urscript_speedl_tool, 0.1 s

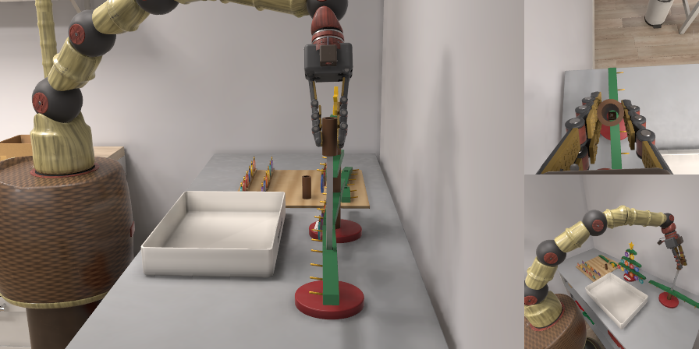R 121 222 1093, -3 86 -50, -99 2 10, 27. Base. Camera 1410, -1 26 97, 100 3 0

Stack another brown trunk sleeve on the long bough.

speedl(in_tool([-0.069, -0.001, 0.123, 0.00, 0.00, 0.00]), a=5)
rq_move(215)
set_base([0.000, 0.000, 0.00])
